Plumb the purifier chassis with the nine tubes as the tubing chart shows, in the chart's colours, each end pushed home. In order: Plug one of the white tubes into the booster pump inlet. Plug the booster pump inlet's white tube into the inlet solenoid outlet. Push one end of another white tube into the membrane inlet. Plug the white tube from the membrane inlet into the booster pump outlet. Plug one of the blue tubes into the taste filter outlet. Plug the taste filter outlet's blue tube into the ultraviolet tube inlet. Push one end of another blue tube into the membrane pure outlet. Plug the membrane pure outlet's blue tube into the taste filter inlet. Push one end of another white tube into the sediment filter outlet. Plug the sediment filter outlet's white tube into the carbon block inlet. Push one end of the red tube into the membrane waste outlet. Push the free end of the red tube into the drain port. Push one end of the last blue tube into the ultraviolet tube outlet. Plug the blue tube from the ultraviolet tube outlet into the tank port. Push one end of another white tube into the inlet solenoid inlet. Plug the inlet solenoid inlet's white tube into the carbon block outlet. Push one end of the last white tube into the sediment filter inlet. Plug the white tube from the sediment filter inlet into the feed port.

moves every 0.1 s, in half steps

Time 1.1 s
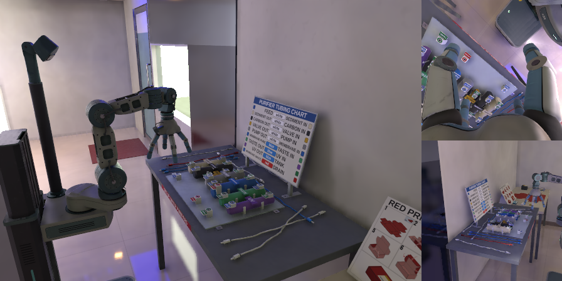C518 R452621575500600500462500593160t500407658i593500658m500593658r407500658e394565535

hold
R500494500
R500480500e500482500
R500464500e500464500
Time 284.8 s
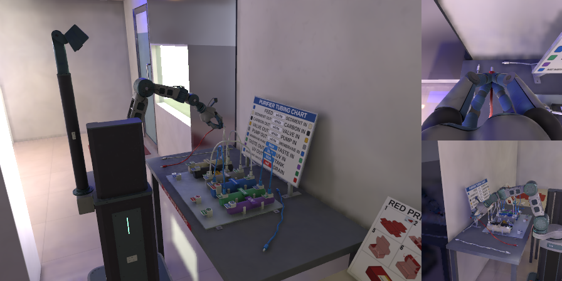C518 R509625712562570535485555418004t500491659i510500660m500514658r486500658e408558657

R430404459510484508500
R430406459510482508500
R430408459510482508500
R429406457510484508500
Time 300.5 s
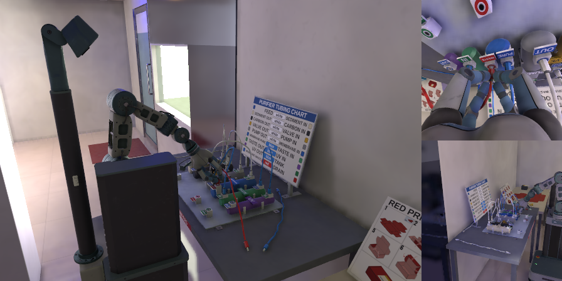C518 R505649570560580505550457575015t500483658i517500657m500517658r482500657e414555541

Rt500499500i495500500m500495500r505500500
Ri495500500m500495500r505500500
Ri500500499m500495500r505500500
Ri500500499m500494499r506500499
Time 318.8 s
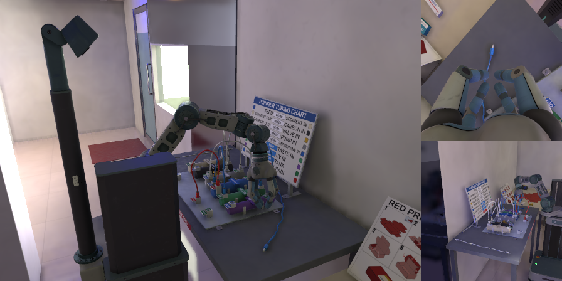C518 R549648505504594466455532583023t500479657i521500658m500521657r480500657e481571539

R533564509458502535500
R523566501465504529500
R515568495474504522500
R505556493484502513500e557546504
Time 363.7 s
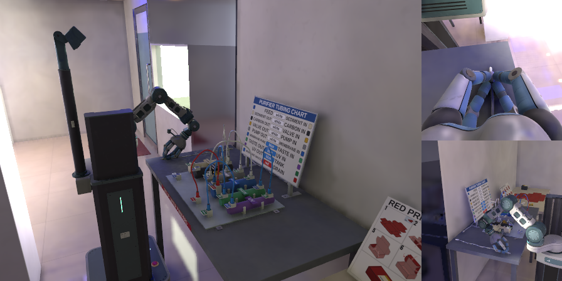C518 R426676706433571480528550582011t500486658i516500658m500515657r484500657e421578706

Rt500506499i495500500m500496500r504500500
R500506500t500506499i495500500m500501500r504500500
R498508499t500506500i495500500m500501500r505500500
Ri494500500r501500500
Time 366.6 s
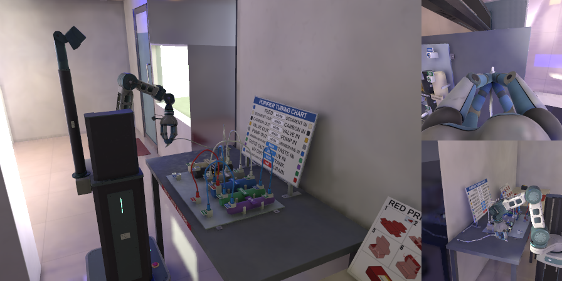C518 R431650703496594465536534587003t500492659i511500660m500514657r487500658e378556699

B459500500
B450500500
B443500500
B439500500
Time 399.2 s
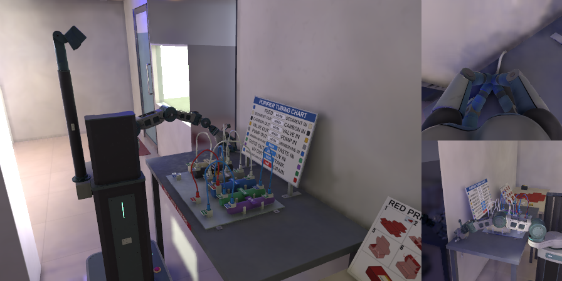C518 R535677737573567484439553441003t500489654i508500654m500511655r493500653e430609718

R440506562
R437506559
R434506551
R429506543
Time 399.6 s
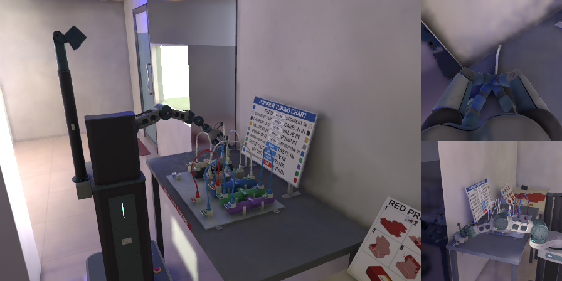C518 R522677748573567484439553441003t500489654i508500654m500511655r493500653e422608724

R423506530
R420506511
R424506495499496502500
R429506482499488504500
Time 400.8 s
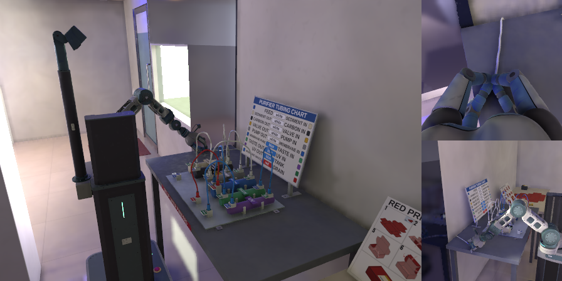C518 R485677739574567509462553424003t500489654i508500654m500511655r493500653e396581712

R432506455
R433506453
R434506450
R438506445
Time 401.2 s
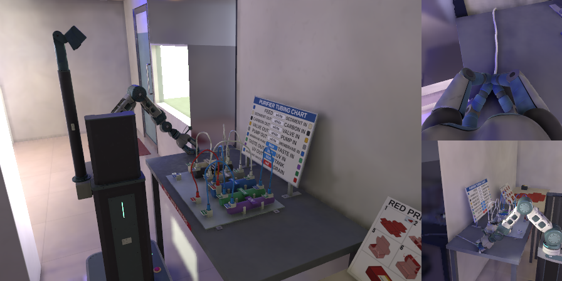C518 R471677729574567510462553424003t500489654i508500654m500511655r493500653e387575707

R441506442
R444506441
R445506439
R445506439
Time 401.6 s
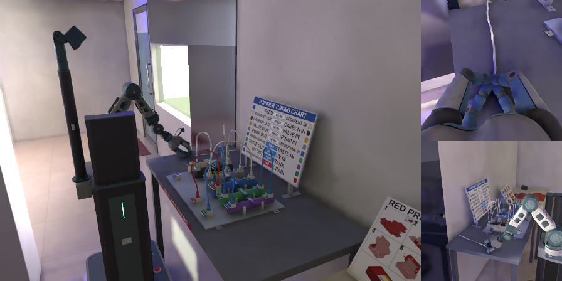C518 R460677717574567510462553424003t500489654i508500654m500511655r493500653e382570701

R444506441
R441506442
R436506444
R440502452
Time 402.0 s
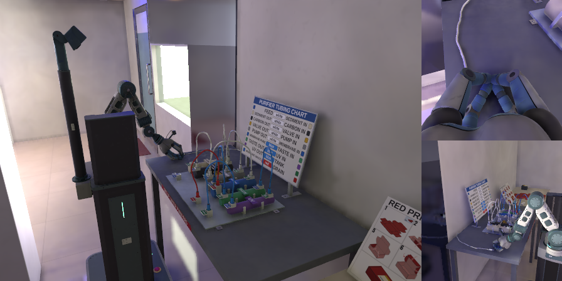C518 R448677706574567510462553424003t500489654i508500654m500511654r492500653e376567695

R445502461
R453502468
R464504477t500508496i486500491m500485491r513500492
R476504486t500502499i494500497m500494497r504500498
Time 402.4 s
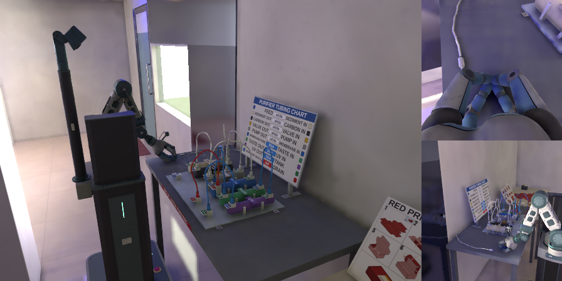C518 R439677700574567509462553424003t500488655i509500654m500511654r492500654e372565691

R486504492499500502500t500496502i503500501m500503501r496500502
R491504494i503500501m500503501r496500501
hold
Rt500502499i496500498m500498499r503500498
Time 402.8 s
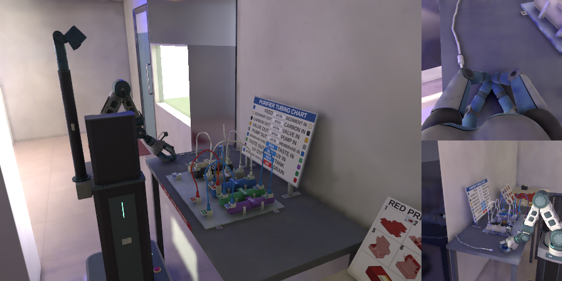C518 R438677699574567510462552424007t500485656i512500656m500511654r489500654e370564690

Rt500510495i485500491m500488493r513500492
Rt500517490i475500483m500479485r522500485
R500500500500500500500t500515491i477500484m500480486
Rt500508495i485500490m500487491r513500491
R500500500t500498500i500500498m500501499r499500499
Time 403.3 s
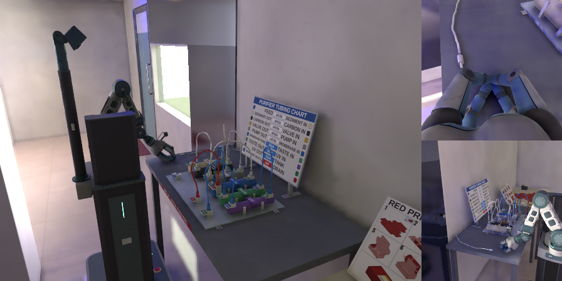C518 R437677699573567509462552424002t500489654i509500654m500510653r491500653e370564690

Rt500490503i512500503m500512504r487500504
Rt500489503i514500503m500514504r486500504
Rt500492503m500513505
Rt500497501i506500502m500512505r489500504
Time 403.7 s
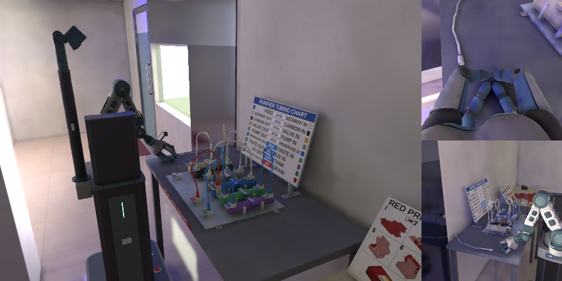C518 R438677699574567510462553424018t500479657i521500657m500515654r485500654e370564690

R498504499i501500501m500511505r490500505e490504492
R498500499m500511505r489500505
R498486499i499500500m500511506r489500505
R500472500t500501500i499500500m500510505r491500504e458486477
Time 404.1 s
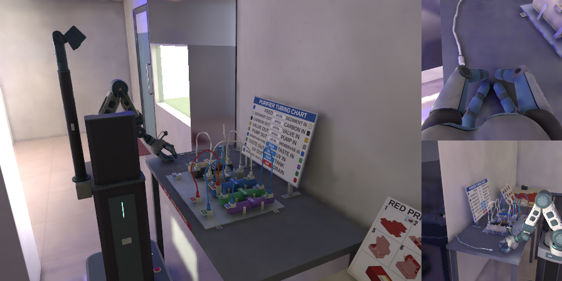C518 R437675699573567510462552424024t500478657i522500658m500521657r479500657e367564688

R500450500i499500500e435480463
R498434499m500498499r502500499e427476458
R500436500i499500500m500495497r505500498e434480460
R502446501m500494497e449486466
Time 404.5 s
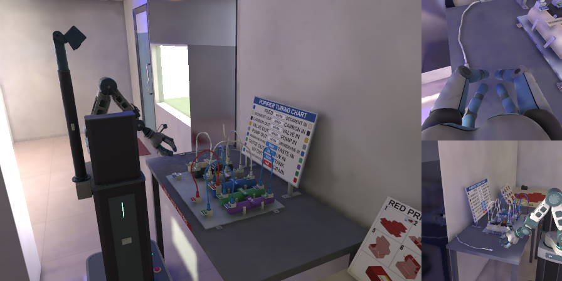C518 R437663699573567510462552424027t500479657i521500658m500525659r476500659e353559680

R500466500i499500500r504500499e470492479
hold
hold
R502500501m500499500
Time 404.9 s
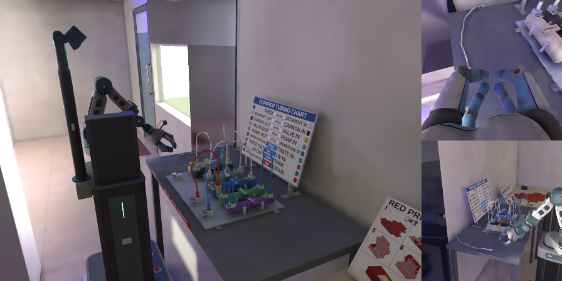C518 R437659699573567509462552424023t500479657i521500658m500521657r479500658e349558677

Rt500498500i502500500m500501500r498500500
R504500506
R509502516499498502500
R518506531498490506500
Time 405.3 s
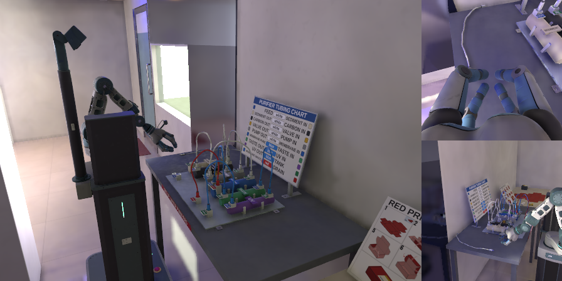C518 R438659701573568510462552423025t500478657i522500658m500522657r478500658e349559678

R529506542496484509500
R534508550496476516500
R537510554495470517500
R539512552496470516500
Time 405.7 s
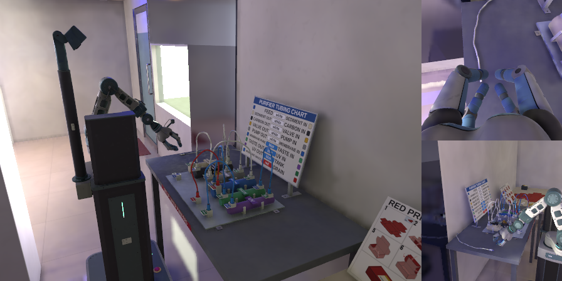C518 R445661711564575518470546416026t500477657i523500658m500522657r477500658e357560681

R542516551499474513500
R543522548501484509500
R544530541
R536536529500498500500
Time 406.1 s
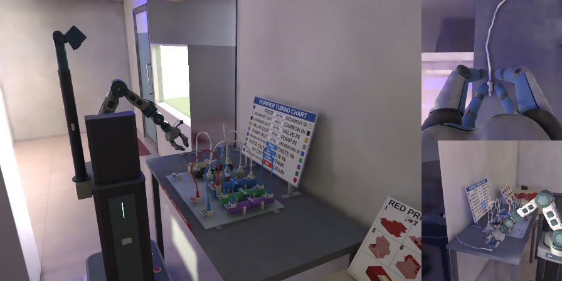C518 R454666722555579525478543412026t500477657i523500658m500522657r477500658e369564686

R527540518
R515538506
R506532502
R502522501
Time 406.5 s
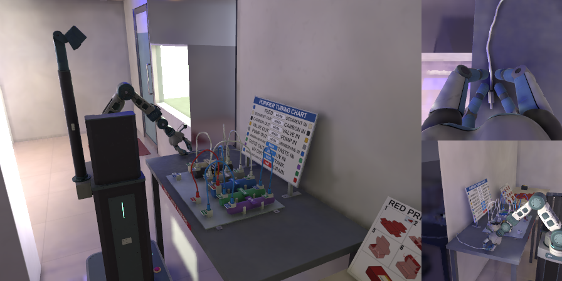C518 R458674724556579525478543412026t500477657i523500658m500522657r477500658e376569690

R500514500
hold
R498504499
hold
Rm500501501
Rt500505500i495500500m500497501r503500501
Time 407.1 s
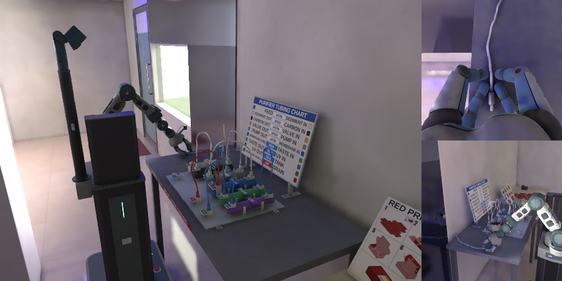C518 R458675725556579525479543412025t500477657i523500658m500521657r479500657e377570690

R498506499m500496501r504500501
R498508499502502501500t500505500i495500500m500496500
R498508499t500505500i495500500m500495500r504500500
R498508499t500505500i495500500m500496500r504500500
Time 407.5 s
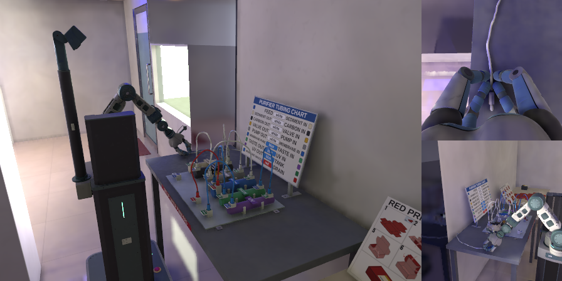C518 R458676724556579526478544413014t500483657i517500658m500516657r484500657e377570690

R498508499t500505500i495500500m500496501r504500501
Rt500505500i495500500m500496501r504500501
R500508500t500505500i495500500m500501500r500500501
R500510500t500505500i494500500r500500499
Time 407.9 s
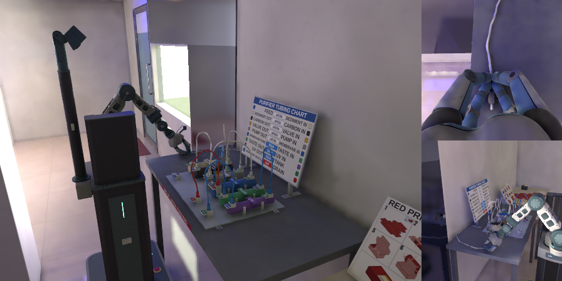C518 R457676724556579526478544413006t500489658i512500658m500514658r486500658e377570690

Rt500506499i494500499
Rt500507499i493500499
Rt500508499i492500498
Rt500508498i491500498
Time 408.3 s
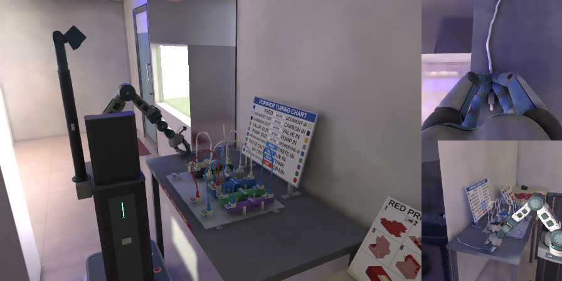C518 R458676724556578526478544413005t500491660i511500660m500514657r486500657e377570690

Rt500506497i492500496m500498499r503500499
Rt500513493i482500490m500488495r512500495
Rt500520487i471500481m500478487r523500487
R500502500t500525483i464500474m500471481r530500481
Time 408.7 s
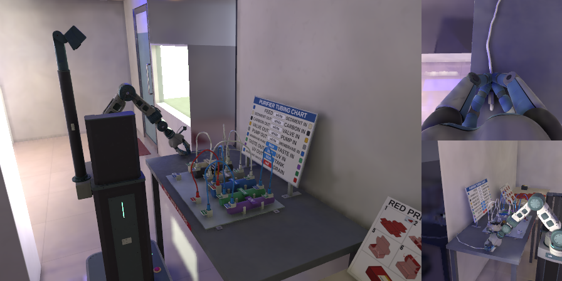C518 R457676725556579526478544413002t500492660i510500660m500513657r487500657e377570690

R501494498t500525484i465500475
R501478498
R499462497t500519489i472500482m500479488r522500487
R499448497t500514493i480500489m500488494r513500493
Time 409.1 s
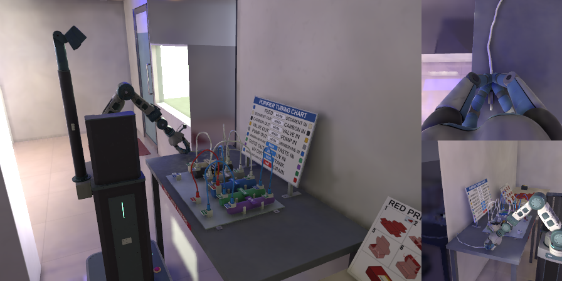C518 R457672724556579525478544413001t500492659i510500660m500512656r488500657e375568689

R499436497499500502500t500513493i481500489
R499430497
R498428495499502504500t500515492i478500488m500486493r515500492
R496428494498502506500t500517490i475500485m500483490r518500489
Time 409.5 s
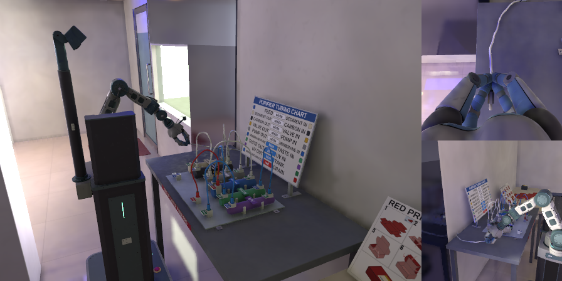C518 R457658723555580525477543413002t500492659i510500660m500513657r487500657e367562686

R495428491498502506500t500519489i473500483m500480489r521500488
R494430489498504506500t500521487i470500480m500477486r523500485
R493430486497504507500t500522486i467500478m500475484r526500483
R491432485495504507500i469500479m500476485r525500484
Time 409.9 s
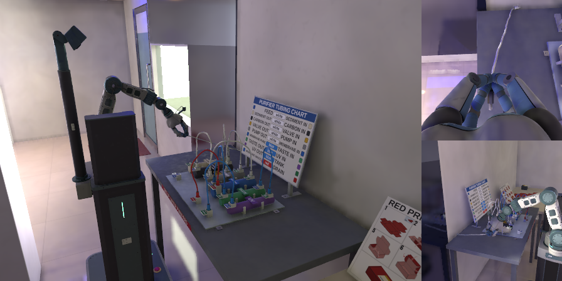C518 R456642721552582522473541413000t500493659i510500660m500512657r488500657e360558684

R487432484495504507500t500516491i477500486m500485491r516500490
R482434480497504507500i476500485m500483491r517500490
R482440475497504507500t500518489i473500483m500481489r520500488
R482454475498504506500t500520487i470500480m500478486r523500485
